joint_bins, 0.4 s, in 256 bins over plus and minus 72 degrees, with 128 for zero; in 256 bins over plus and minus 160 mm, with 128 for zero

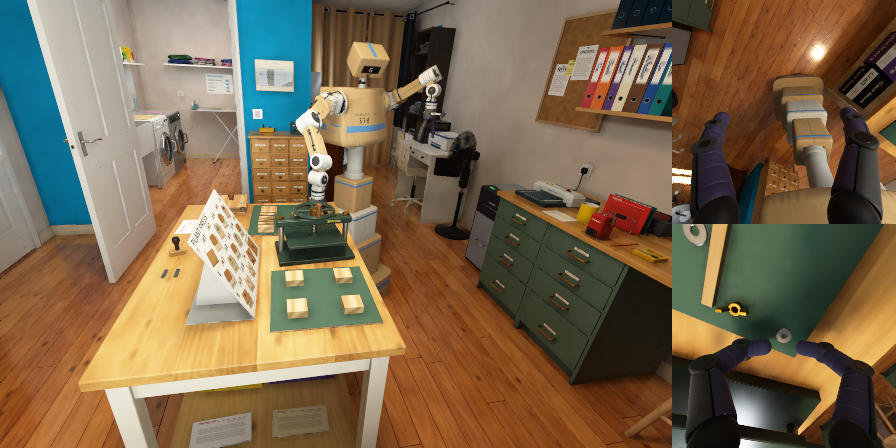R joints 72 64 -125 61 -40 14 21, 299 -601 825, 0 0 -100, 25 97 0, 25, tips 0 -21 130, 0 20 131. L joints 124 10 -105 90 -82 33 -102, 389 128 1183, 0 0 -100, 0 -100 0, 126, tips 0 75 146, 0 -74 147. Torso joints 618. Base. Camera 1272 -1540 1464, -61 67 -41, 72 69 5

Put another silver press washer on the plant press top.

121 124 129 121 133 131 129 28 128 133 128 128 124 128 128 128 128 128 128 128 128 255 128 128 128 128 128 128 128 128 128 128
